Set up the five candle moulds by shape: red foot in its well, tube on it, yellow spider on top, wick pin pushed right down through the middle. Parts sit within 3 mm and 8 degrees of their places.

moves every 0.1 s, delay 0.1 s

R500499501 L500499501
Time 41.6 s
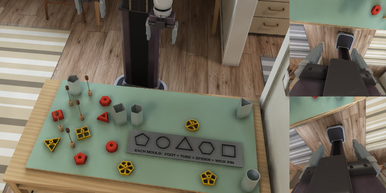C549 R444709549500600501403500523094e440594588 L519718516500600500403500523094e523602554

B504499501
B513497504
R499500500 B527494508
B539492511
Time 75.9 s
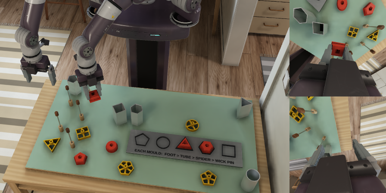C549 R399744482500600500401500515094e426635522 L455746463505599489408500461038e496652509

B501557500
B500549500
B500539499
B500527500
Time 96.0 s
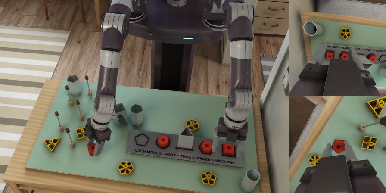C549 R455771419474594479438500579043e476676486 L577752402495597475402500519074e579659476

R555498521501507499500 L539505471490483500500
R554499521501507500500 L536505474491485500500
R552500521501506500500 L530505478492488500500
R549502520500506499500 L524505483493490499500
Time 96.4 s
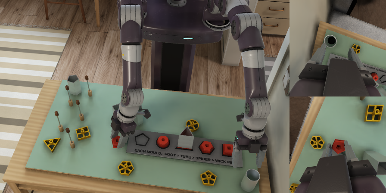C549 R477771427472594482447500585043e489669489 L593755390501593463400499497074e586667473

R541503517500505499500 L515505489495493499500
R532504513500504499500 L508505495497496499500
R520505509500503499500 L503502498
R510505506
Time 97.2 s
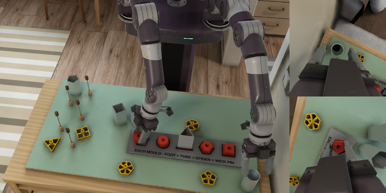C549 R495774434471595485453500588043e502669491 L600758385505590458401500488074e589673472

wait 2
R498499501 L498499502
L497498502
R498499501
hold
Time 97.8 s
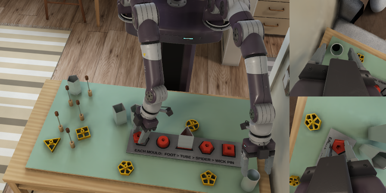C549 R495774434471594485453500588043e502669491 L599757385505590458401500488074e589673472

hold
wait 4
R502500503
R505502504
R506503505500501501500
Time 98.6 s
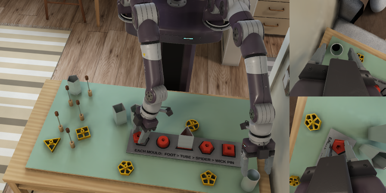C549 R495774434471595485453500588043e502669491 L599757385505590458401500488074e589673472

R506503505
R504504504
R502505503
R500506502
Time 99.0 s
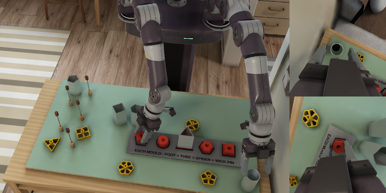C549 R498775435470594485454500589043e504670491 L599757385505590458401500488074e589673472

R500507502
R499507502
R499505501
R500504501
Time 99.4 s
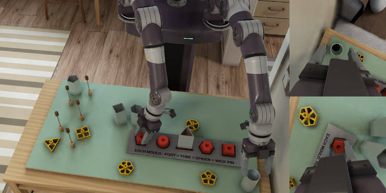C549 R498778436470594485454499589043e504673491 L599757385505590458401500488074e589673472

hold
hold
R500501501500500500522 L499504502
R500500501 L499509504
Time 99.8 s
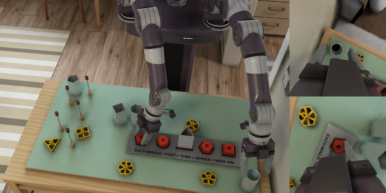C549 R498779436470594485454499589043e504673491 L599757386505590458401500488074e588673472

L499515504
R500499501 L499518502500500500500
L499516501
R500497501 L499510501500500500460
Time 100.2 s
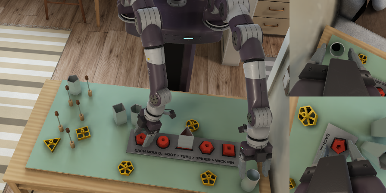C549 R498779435470594485454499589065e504673491 L599765386505591458401500488074e589676471

R500493502 L499504502500500500460
R499486502500500499511 L500500502500500500460
R498474503 L499500502500500500490
R495463504 L499500502500500500490
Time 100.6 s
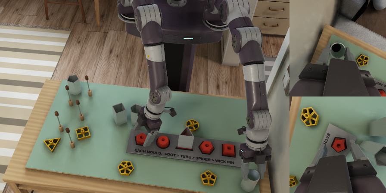C549 R498775436471594485454500589076e504671491 L599767386505591458401500488048e589679471

R488457511500499499500 L499500502500500500490
R479457519501497498500 L499499502
R470464526502496497500 L499494502
R464474532503495497500 L498486502
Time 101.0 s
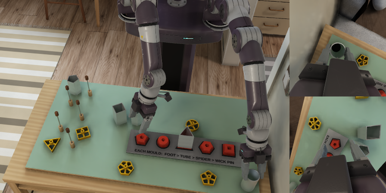C549 R492758441473595484451501587076e500655497 L599767386505591458401500488048e589679471

R460483536504495496500e473468515 L494472504e499495501
R458488537504495496500 L488463510500499499500
R457493538504495496500 L477460518499497499500
R457496539503494496500 L467463525500496500500
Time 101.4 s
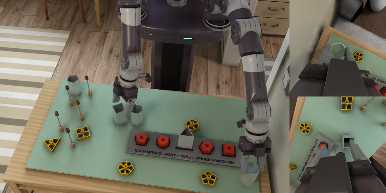C549 R476751455480597486444500583076e489641505 L596755389506590458401500487048e587673474

R457497539503494497500 L461468529501496500500
R457497538504494497500 L458474531501495500500
R458496537504495497500 L456479532500495500500
R458496537504495496500 L455482533500495501500
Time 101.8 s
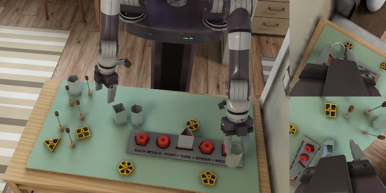C549 R459750471487599489437500578076e477634512 L579743400509590458402500480048e578656482

R458496538504494497500 L455484534501495501500
R458497538504494497500 L455485534501495500500
R459497538504494497500 L455486533501495500500
R458496538505494497500 L455486533500495500500
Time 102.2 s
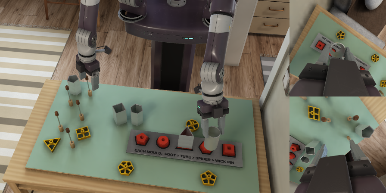C549 R441749486494600493431501572076e464631520 L561737414512590459404500473048e568646493

R459496537505495497500 L455486534500495501500
R462498535504495498500 L457487533501495501500
R468505530504495498500 L461488530501496500500
R475513523503496499500 L466492526500497500500
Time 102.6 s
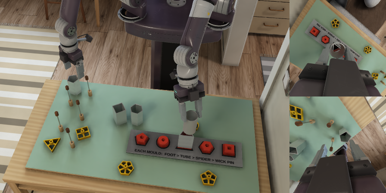C549 R425748501499600497425501566076e453631528 L542732427514590460406500466048e559641502

R485521514502498500500 L474506519500497501500
R494524507 L483521513
R499520502 L491536508501499500500
R501512501 L495542504
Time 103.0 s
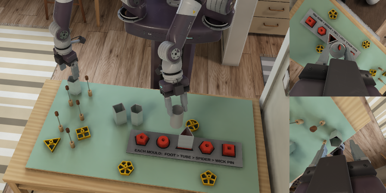C549 R419757506500600500423500564076e445637528 L532736434516591461407500463048e553642505

L498540503
R501500501500500500500 L500531503499500501500
L501521503
L500512501
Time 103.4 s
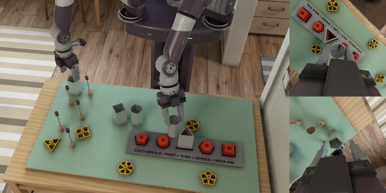C549 R419759506500600500423500564076e444639526 L531752435516591461407500462048e549652501

L501506501
hold
hold
R501499501
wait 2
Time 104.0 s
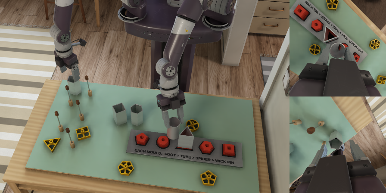C549 R419759506500600500423500564076e444639526 L531755435516591461407500463048e549654500

R502499501 L502499500
hold
L502499500
hold
hold
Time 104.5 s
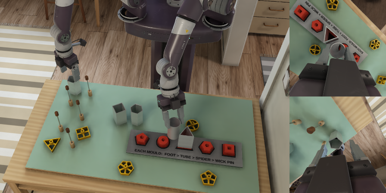C549 R419759506500600500423500564076e444639526 L531755435516591461407500463048e549654500

hold
hold
R502499500
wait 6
L496500499
L490501497
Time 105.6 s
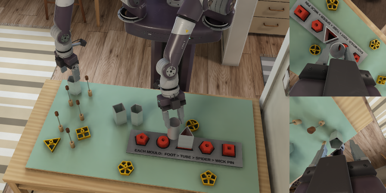C549 R420759506500600500423500564076e444639526 L531755435516591461407500463048e549654500

L486502496
L485502495
L486502495499500501500
L489502497
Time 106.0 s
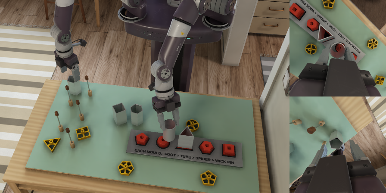C549 R420759506500600500423500564076e444639526 L525756433516591461407500462048e546657499

L493503498
L496503499
L499505500
L500506500
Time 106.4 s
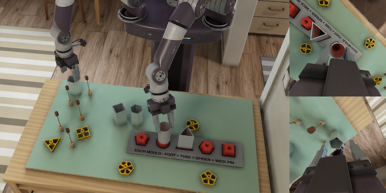C549 R420759506500600500423500564076e444639526 L522758431516591460407499462048e543660498

L501508501
L501508502
L501506501
L501505501
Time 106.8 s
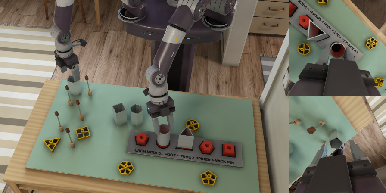C549 R420759506500600500423500564076e444639526 L521761431515590460407499462048e543663497

hold
R501499501
hold
hold
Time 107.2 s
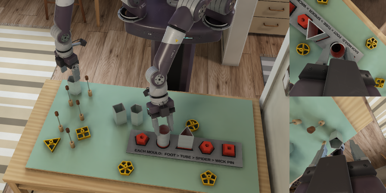C549 R420759506500600500423500564076e444639526 L521762431515590460407499462048e542663497

R503502500500501500500 L502502501501500500522
R506507500 L502501501
R505515500
R503519500 L501498501
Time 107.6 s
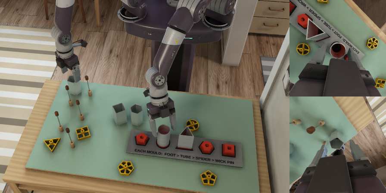C549 R421761506500600500424500565076e443640525 L521763431515591461407499462070e542664496

R501516501 L501498502
R501510501500500501460 L501497502
R501505501500501501460 L501492501
R501501501499500500460 L502486501
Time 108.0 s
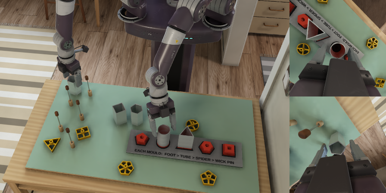C549 R421768505500600501424500565067e441645523 L521762431515591461407499462070e543663497

R501500501499500500490 L503477502500499501500
R501500501500500500490 L506471505501498501507
R501500501500500501490 L516473512504493502500
R501499501 L527480519507488503500
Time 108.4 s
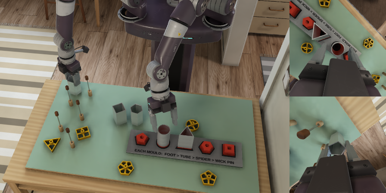C549 R421768505500600500424500565049e441646523 L522754432515591461408499461077e545657499

R501494501500500500500 L534488524508485504500
R501485501 L536493526509484504500
R501471500 L537498526509483505500
R502459500 L536503526509483506500
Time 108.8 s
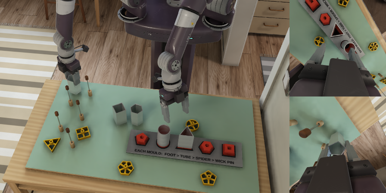C549 R421766505500600500424500565049e442644524 L535748441516595474417499444077e552647502

R503449500 L535515525508484506500
R504445499 L532526523507485506500
R506447496 L525536518505488504500
R509454493500499500500 L517541512503492503500
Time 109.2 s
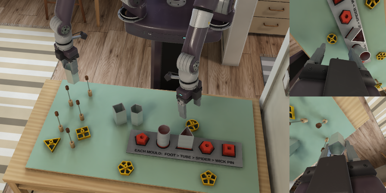C549 R422747505500600500424500565049e451631531 L549754451512599488432499426077e560645501

R516469486500498500500 L509538507
R524485479500497500500 L504529503501499501500
R533495471500497499500 L502520502
R539500465500496499500 L501512501
